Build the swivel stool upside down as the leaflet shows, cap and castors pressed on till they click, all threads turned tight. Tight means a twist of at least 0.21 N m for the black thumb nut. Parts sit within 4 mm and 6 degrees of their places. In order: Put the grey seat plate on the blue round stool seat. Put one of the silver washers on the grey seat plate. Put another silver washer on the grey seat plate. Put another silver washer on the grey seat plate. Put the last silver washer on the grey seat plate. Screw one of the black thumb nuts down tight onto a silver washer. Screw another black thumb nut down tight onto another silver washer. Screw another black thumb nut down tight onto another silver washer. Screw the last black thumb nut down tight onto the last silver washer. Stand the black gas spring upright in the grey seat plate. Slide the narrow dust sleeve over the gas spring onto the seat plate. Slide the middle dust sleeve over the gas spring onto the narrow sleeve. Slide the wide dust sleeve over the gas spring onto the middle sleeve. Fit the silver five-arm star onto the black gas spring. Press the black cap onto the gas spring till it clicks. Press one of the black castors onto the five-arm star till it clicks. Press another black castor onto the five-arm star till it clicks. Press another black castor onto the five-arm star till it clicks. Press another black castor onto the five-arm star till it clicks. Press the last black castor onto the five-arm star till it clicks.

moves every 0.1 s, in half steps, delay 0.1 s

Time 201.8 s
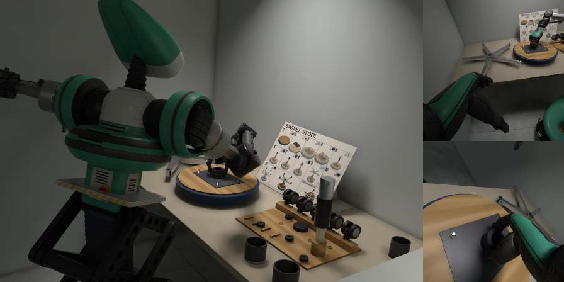C517 R515672695499600499407500537040t514519624i524573625m505574625r490543556l478542551e533626607 L363634714534588466428500430096t515512623i521394624m504394625r488393622l472396602e324576634

R498504498498498494500
R500502498498498494500
R502502498500498498500
R500494500500500502500
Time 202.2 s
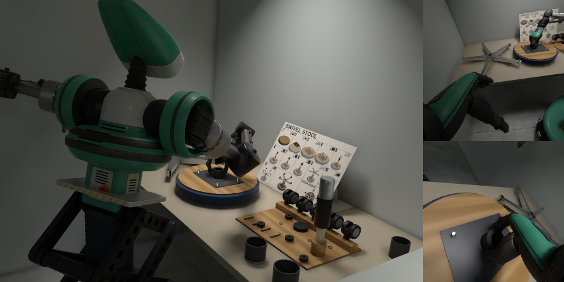C517 R515672695503600498407503536040t514519624i523573625m505573625r490543556l478542551e533625607 L363635714534588466428500430096t515512623i521394624m504394625r488393622l472396602e325576634

hold
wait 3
R500500500t503533490i498484496m501483494
Rt500506499i500497499m500497499
Rt500499500i500501500m500501500
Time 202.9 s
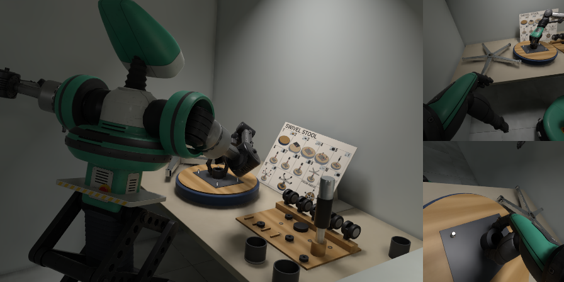C517 R515672695501600498407502536040t515518625i524573625m506573625r490543556l478542551e533625607 L363634714534588466428500430096t515512623i521394624m504394625r488393622l472396602e324576634

Rt500499500i500501500m499501500
Rt500499500i499502500m500502500
Rt500499499i499502500m500502500
Rt500494499i500507500m500507500r500498502l500499502
Rt500496500m501505500r500499503l500499503 L500500500
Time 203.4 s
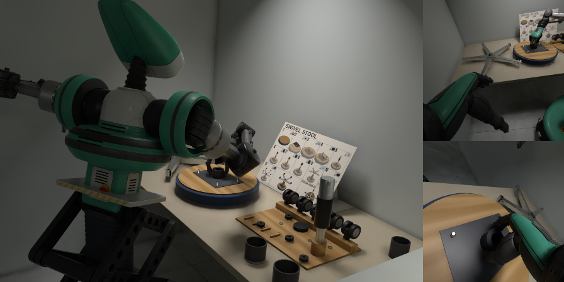C517 R515672695502600498407502536047t515515624i523577625m505577625r490543556l478542551e532625607 L363634714534588466428500430096t515512623i521394624m504394625r488393622l472396602e324576634

Rt500499500i500503500m501502500r500500505l501498506
Rt500503500i500499500m501498500r500499506l500499503
R500498500t500503500i500497500r500499503
Ri500497500r500500502l500500502
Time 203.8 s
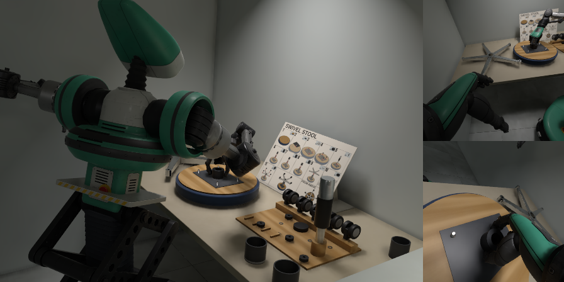C517 R515672695502600498407502537052t515513624i524581625m506580625r490541562l478540556e532625607 L363635714534588466428500430096t515512623i521394624m504394625r488393622l472396602e325576634

R500492500t500501500m500499500r500500502
R500476498t500501500
R500462498r500500502l501500502
R500460500r500500502
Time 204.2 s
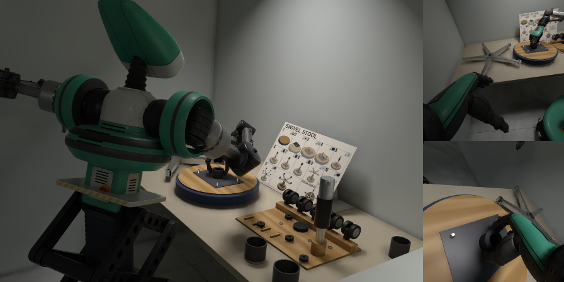C517 R515669695502600498407502536049t515515624i524578625m506579625r490541564l478540558e533625607 L363635714534588466428500430096t515512623i521394624m504394625r488393622l472396602e325576634

R500468500
R500482500r500499501l500499501
R500494500
hold
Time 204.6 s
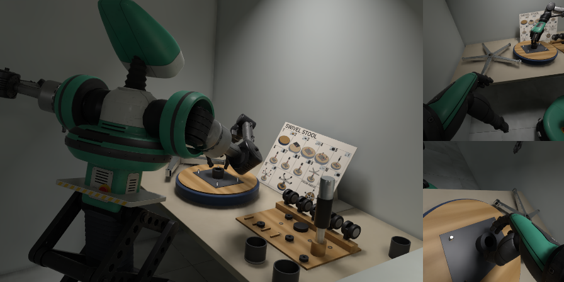C517 R515664695502600498407502537049t515515624i524578625m506579625r490540566l478539560e534623608 L363635714534588466428500430096t515512623i521394624m504394625r488393622l472396602e325576634

hold
hold
hold
R500500500
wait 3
Rt510506501i501508500m500502501
Rt536523496i502524498m500519502r500499511l501499503
Rt551544482i502543488m500545497r498516541l498504523
Rt541561465i502548478m499561482r493564551l489534543
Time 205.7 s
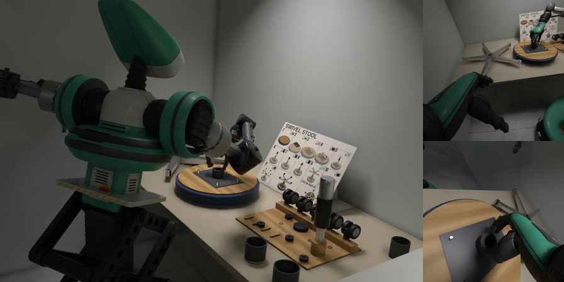C517 R515664695502600498407502537050t530522625i525589625m506585627r490539569l479538561e534623608 L363635714534588466428500430096t515512623i521394624m504394625r488393622l472396602e325576634

Rt506565456i501535479m498545481r493597521l484572529
Rt486546467i500516487m498522486r495584487l484573502
Rt489518487i500507493m499509492r499533485l490543485
Rt493504499i501501499m500500499r500507494l498514490
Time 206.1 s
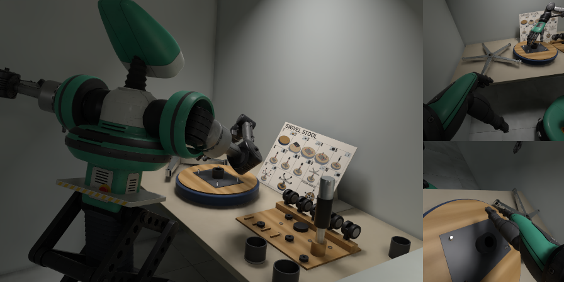C517 R515664695502600498407502537031t564597579i526638603m504646610r483632610l463604600e534623608 L363635714534588466428500430096t515512623i521394624m504394625r488393622l472396602e325576634

Rt495495508i502493507m500461519r501481512l499501499
Rt489488514i502479517m501409506r504434513l504468514
Rt482482514i501474517m501401460r507404478l513428500
Rt480485508i501482511m501440442r506427446l516427467
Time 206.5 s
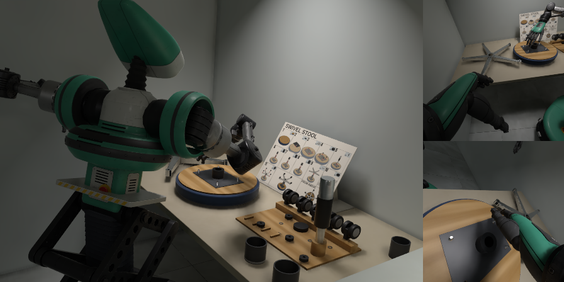C517 R515664695502600498407502537005t554595586i528631609m505599626r484609619l462608597e534623608 L363635714534588466428500430096t515512623i521394624m504394625r488393622l472396602e325576634

Rt486491503i500490505r503471448l505458452
Rt493497499i500495502l505492469
Rt498497501m500500493r500500493l503501489
R502500498m500501495r500501495l501501496
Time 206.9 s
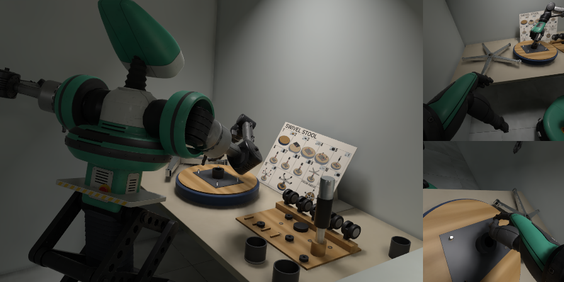C517 R515664695502600498407502537000t533581593i529611621m506540569r490537564l477537558e534623608 L363635714534588466428500430096t515512623i521394624m504394625r488393622l472396602e325576634

R509496488500500498500r500501496
R519492473498498496500
R538486450496494492500
R554480427493492490500
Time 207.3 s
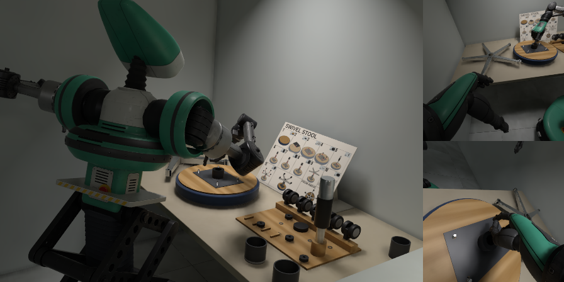C517 R517663692503600497407504536000t533579594i529610621m506540564r490538559l478538555e536624606 L363635714534588466428500430096t515512623i521394624m504394625r488393622l472396602e325576634

R570478410493492488500
R577480400491492488500
R581482394489490487500
R581488392489490487500
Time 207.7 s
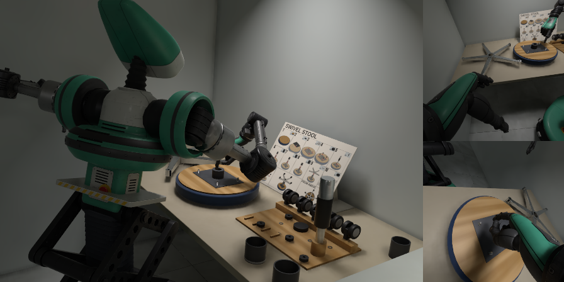C517 R531659675511599494406513531000t533579594i529610621m506540564r490538559l478538554e545624593 L363635714534588466428500430096t515512623i521394624m504394625r488393622l472396602e325576634

R581492394489490489500e544480418
R583496394489490489500
R583500394489492489500
R583506394491492488500
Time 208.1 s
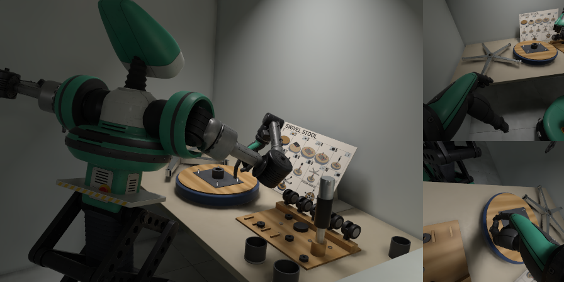C517 R549657653521597489406523523000t533579594i529610621m506540564r490538559l478538554e555621575 L363635714534588466428500430096t515512623i521394624m504394625r488393622l472396602e325576634

R583516394491492486500
R581524396491490486500
R577538400489490487500
R573552404489492487500
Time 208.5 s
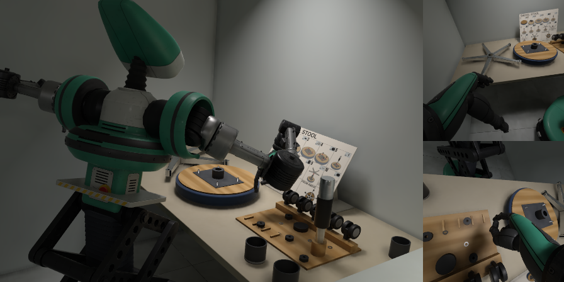C517 R566660631531594485407533516000t533579594i529610621m506540564r490538559l478538554e559615557 L363634714534588466428500430096t515512623i521394624m504394625r488393622l472396602e325576634

R566558415491492488500
R558558425493492490500
R541548446496494492500
R524538469
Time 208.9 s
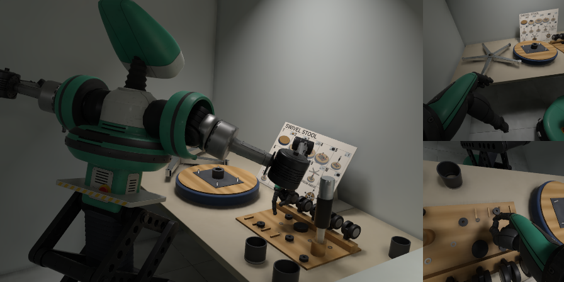C517 R581672612539590482409541508000t533578594i529610621m506540564r490538559l478538554e559609545 L363634714534588466428500430096t515512623i521394624m504394625r488393622l472396602e325576634

R509522488498500498500
hold
R500500500
hold
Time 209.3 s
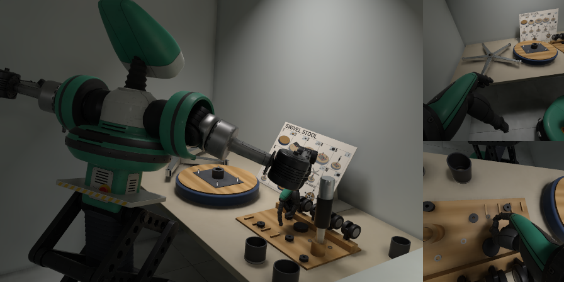C517 R584678608541589481410543506000t533578594i529610621m506540564r490538559l478538554e559609543 L363635714534588466428500430096t515512623i521394624m504394625r488393622l472396602e325576634

hold
R499506486
R501512474
R499518474
R497518484
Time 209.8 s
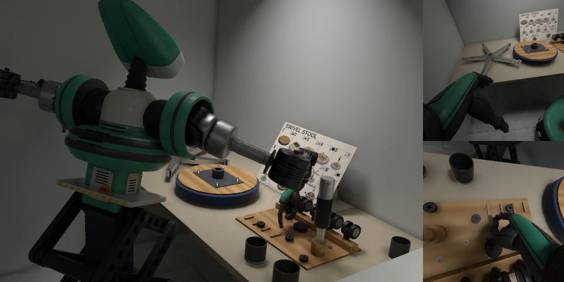C517 R584679605541589481410543506000t533578594i529610621m506540564r490538559l478538554e559607541 L363635714534588466428500430096t515512623i521394624m504394625r488393622l472396602e325576634

R498512494
hold
R500500500
hold
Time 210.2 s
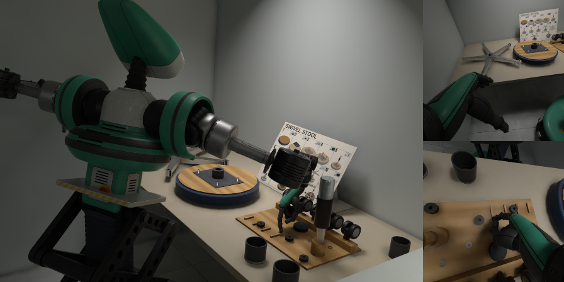C517 R584681603541589481410543506000t533578594i529610621m506540564r490538559l478538554e559606540 L363635714534588466428500430096t515512623i521394624m504394625r488393622l472396602e325576634

hold
R500500500
R500502500
hold
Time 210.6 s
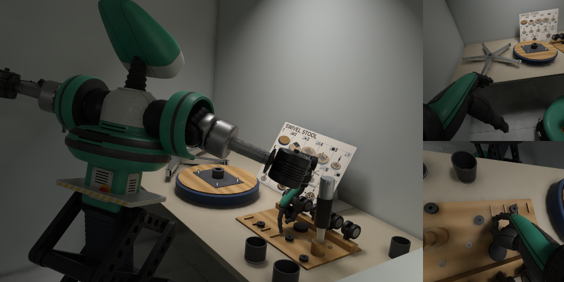C517 R584681603541589481410543506000t533578594i529610621m506540564r490538559l478538554e559607540 L363635714534588466428500430096t515512623i521394624m504394625r488393622l472396602e325576634

R500502500
R502504500
R504504502
R504504504
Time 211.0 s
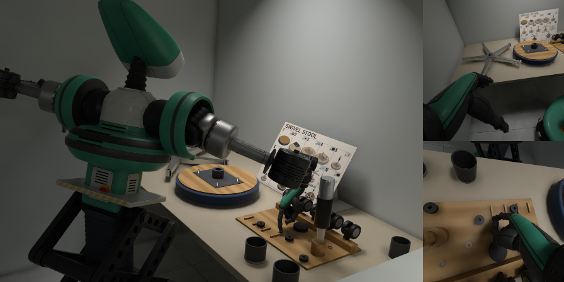C517 R584682603541589481410543506000t533578594i529609621m506540564r490538559l478538554e558607540 L363634714534588466428500430096t515512623i521394624m504394625r488393622l472396602e325576634

R504506504
R506504504
R506502508
R509502512i498499501
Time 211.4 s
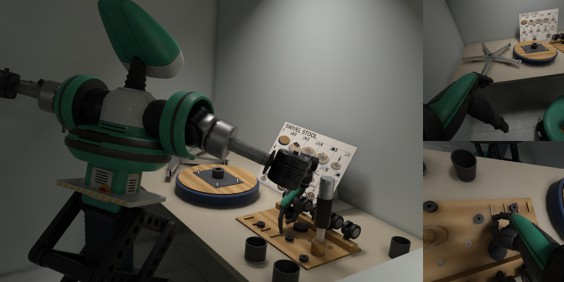C517 R585682604541589481410542506000t533578594i530610621m506540564r490538559l478538554e558608541 L363635714534588466428500430096t515512623i521394624m504394625r488393622l472396602e325576634

R509500514
R511500513
R509500516
R507502514
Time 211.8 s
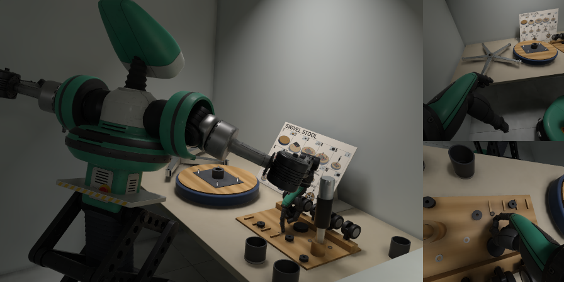C517 R587683607541589481410543506000t533578594i528610622m506540564r490538559l478538554e558611544 L363635714534588466428500430096t515512623i521394624m504394625r488393622l472396602e325576634

R507502510
R504502506
hold
R500502500
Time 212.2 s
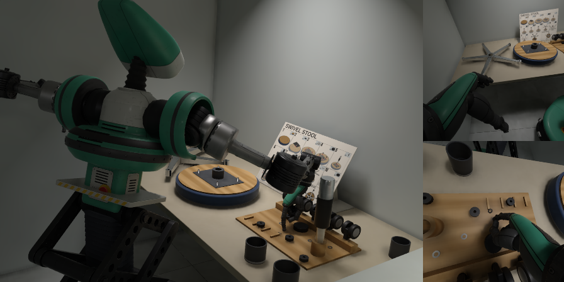C517 R588683609541589481410543506000t533578594i530611621m506540564r490538559l478538554e558613547 L363635714534588466428500430096t515512623i521394624m504394625r488393622l472396602e325576634

hold
R500498498500500500500
R494488494i499499500
R485478487500500498500
R472480469
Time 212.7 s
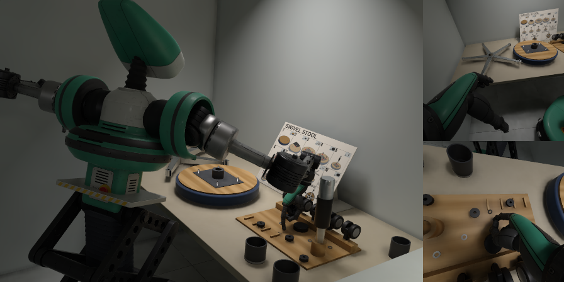C517 R587681608541589481410543506000t533578594i529609622m506540564r490538559l478538554e558612546 L363635714534588466428500430096t515512623i521394624m504394625r488393622l472396602e325576634

R464488460
R470500467
R483510481
R498510494
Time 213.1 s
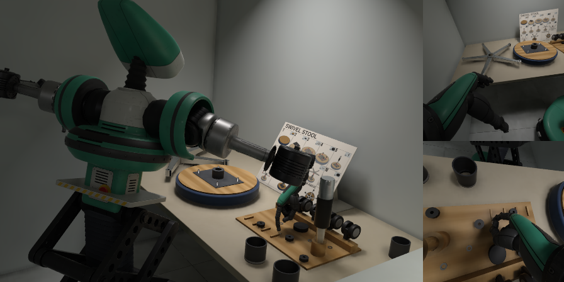C517 R581680601542589481410544506000t533578594i529609621m506540564r490538559l478538554e559604538 L363634714534588466428500430096t515512623i521394624m504394625r488393622l472396602e325576634

R506504502
R510500507
R510500507
R510500507
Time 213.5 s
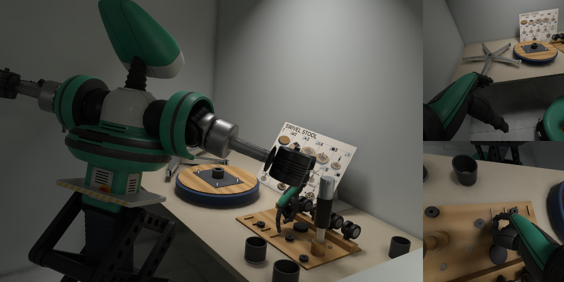C517 R582681602541589481410543506000t533578594i529609621m506540564r490538559l478538554e559605538 L363634714534588466428500430096t515512623i521394624m504394625r488393622l472396602e325576634

R510500505
hold
R502498502
hold
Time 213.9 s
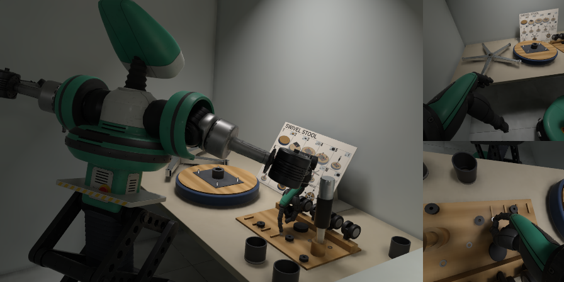C517 R584681603541589481410543506000t533578594i529609621m506540564r490538559l478538554e559606540 L363635714534588466428500430096t515512623i521394624m504394625r488393622l472396602e325576634

hold
hold
R500504500
R498510502
R496512502
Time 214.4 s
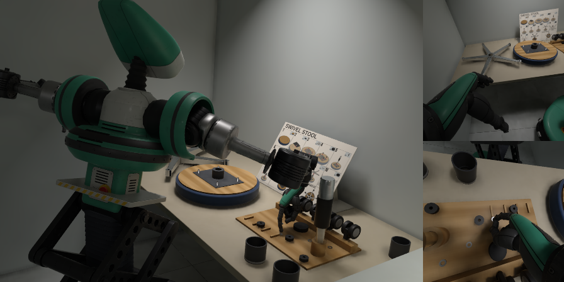C517 R584681603541589481410543506000t533578594i529609621m506540564r490538559l478538554e558607540 L363634714534588466428500430096t515512623i521394624m504394625r488393622l472396602e325576634

R498508502
R500504500
R500502500
R502502502
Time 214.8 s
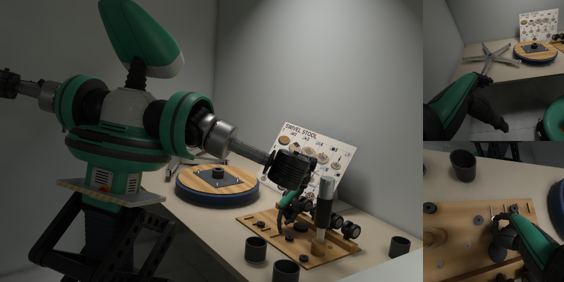C517 R584683604541589481410543506000t533578594i529609621m506540564r490538559l478538554e558608541 L363635714534588466428500430096t515512623i521394624m504394625r488393622l472396602e325576634

R508502508i500501500
R513502515
R517502521
R517502521
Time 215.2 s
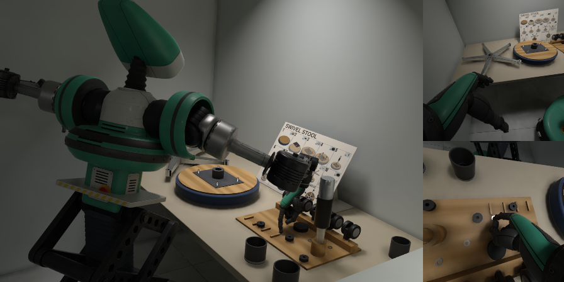C517 R585683606541589481410543506000t533578594i530611621m506540564r490538559l478538554e558610542 L363635714534588466428500430096t515512623i521394624m504394625r488393622l472396602e325576634

R515502517i498499500
R511502511i498498501
hold
Ri498498501
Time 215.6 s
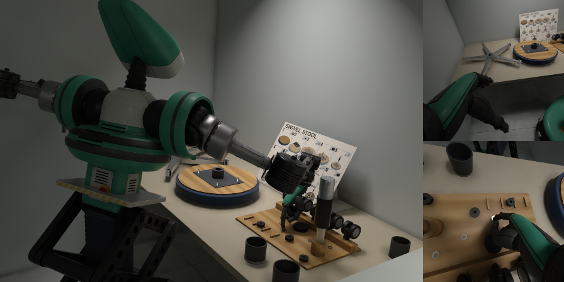C517 R588683609541589480410543506000t533578594i530611621m506540564r490538559l478538554e558613547 L363635714534588466428500430096t515512623i521394624m504394625r488393622l472396602e325576634

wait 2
Ri498498501
R500496500500500500500i498497501
R500490500500500498500
R500486500i500499500
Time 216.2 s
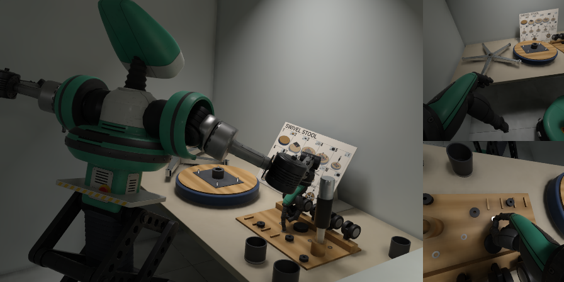C517 R588682609541589480410542506000t533578594i528608622m506540564r490538559l478538554e558613547 L363635714534588466428500430096t515512623i521394624m504394625r488393622l472396602e325576634

R500484500i501501499
R500486500i501502499
hold
hold
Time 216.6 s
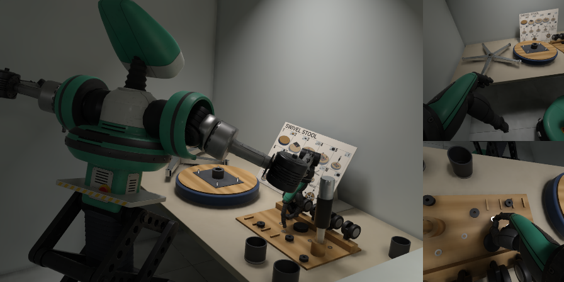C517 R588680609542589480410543506000t533578594i528609621m506540564r490538559l478538554e558612546 L363634714534588466428500430096t515512623i521394624m504394625r488393622l472396602e325576634

hold
Rt500498502
Rt499484516i496499501m500500501
Rt494457530i491498502m500501505r500500501l501500501
Rt488426527i490496503m501500506r500502505l501501503
Rt485429512i491496502m501502507r500501505
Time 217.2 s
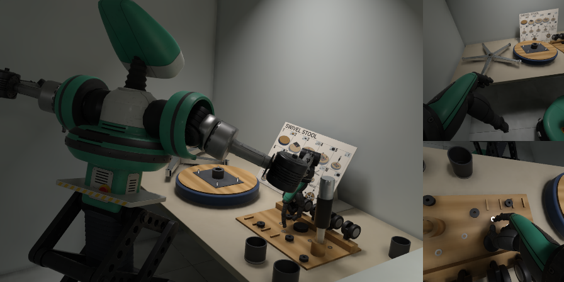C517 R588680609542589480410543506000t531561612i524609622m506541566r490538559l478538555e558612546 L363634714534588466428500430096t515512623i521394624m504394625r488393622l472396602e325576634

Rt488452498i495497501m500502505l501500502
Rm500502504r500500502l500500502
Rr500501501
Rm500501501r500501501
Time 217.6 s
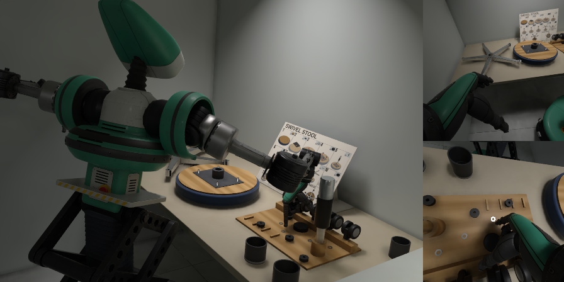C517 R588680609542589480410543506069t516490624i515605624m506543573r490539564l479538558e558612546 L363635714534588466428500430096t515512623i521394624m504394625r488393622l472396602e325576634

R500496498t500507501i500495501r500501501l500501501
R500488498t500511501i500490501r500501501
R500482500t500512501i500488501
R500482500t500510498i500491498l501500500
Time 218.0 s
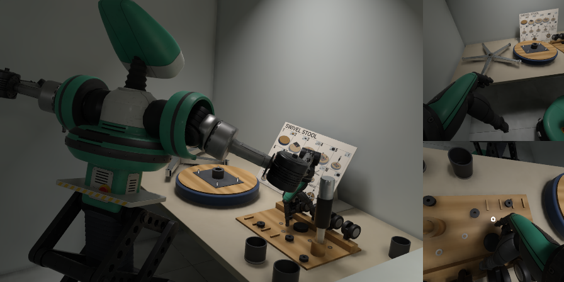C517 R588679609542589480410543506061t516495624i515598626m506544574r490540566l478539559e559611546 L363635714534588466428500430096t515512623i521394624m504394625r488393622l472396602e325576634

R500486500t500511492i500490490
Rt500513483i501488482
Rt500510485i501490485
Rt500509490i501490492
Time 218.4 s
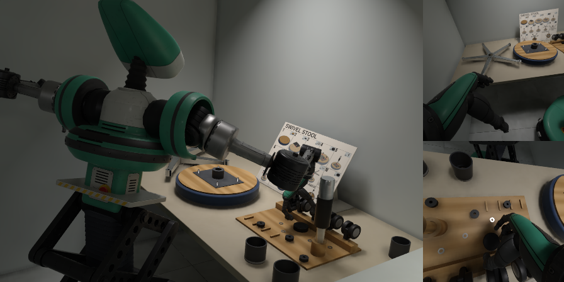C517 R588676609542589480410543506036t516511616i516581615m506544574r490540566l479539560e559610545 L363635714534588466428500430096t515512623i521394624m504394625r488393622l472396602e325576634

Rt501510497i501490499
Rt501507499i501495500
Rt500502500i500495500
Ri500497500e494516500
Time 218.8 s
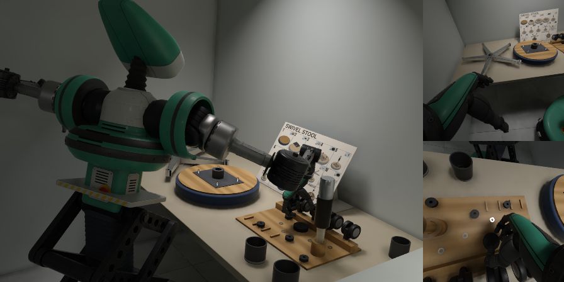C517 R588676609542589480410543506019t517523607i517570608m506544574r490540566l479539560e559610546 L363635714534588466428500430096t515512623i521394624m504394625r488393622l472396602e325576634

Rt500500499e486536503
R500500500t501504500e480548505
Rt500501499i500498499e476552509
Rt500506498i501493497m500500498r500500498l500500499e473556513
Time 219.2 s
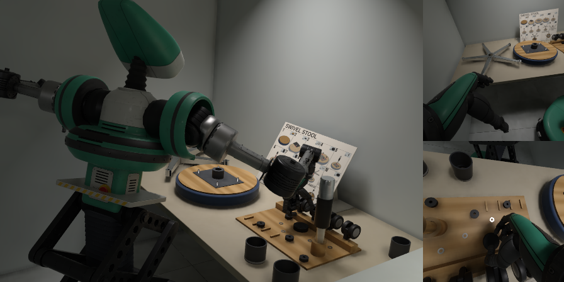C517 R588676609541589481410543506017t517524606i517567608m506544574r490540566l479539560e556616546 L363634714534588466428500430096t515512623i521394624m504394625r488393622l472396602e325576634

Rt500501500i500499500m499500500r499500500l500500501e469558516
R500500500500500498500t501505499i501496499m500500499r500500499l500500499e467556522
R502500500t500499501i499504501m500500501r500500501l500500501e465554526
R500500498t500499501e471544524
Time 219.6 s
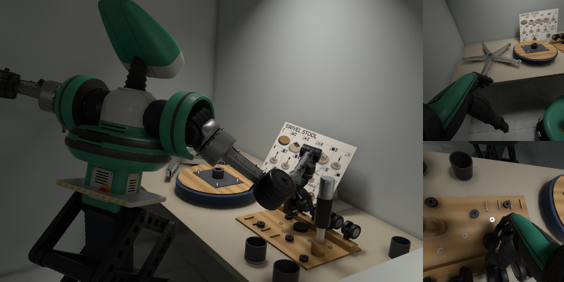C517 R588676609541589481410543506011t517528605i518563607m506543574r490540565l479539559e550628549 L363635714534588466428500430096t515512623i521394624m504394625r488393622l472396602e325576634

Re485524515
hold
hold
R500500500
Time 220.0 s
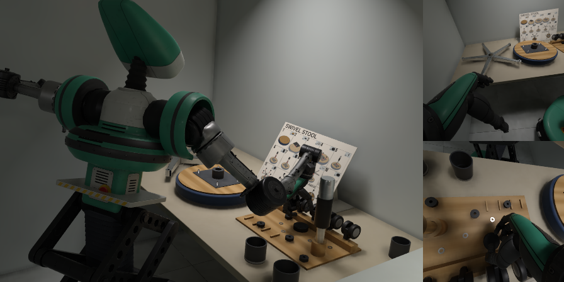C517 R588676609542589481410543506013t517527606i517567607m506543574r490540566l479539560e546634552 L363635714534588466428500430096t515512623i521394624m504394625r488393622l472396602e325576634

hold
R502502502500502502500
R502504504502506506500e504494504
R500510504507514512500e506492502
R498514502509522518500e508490498
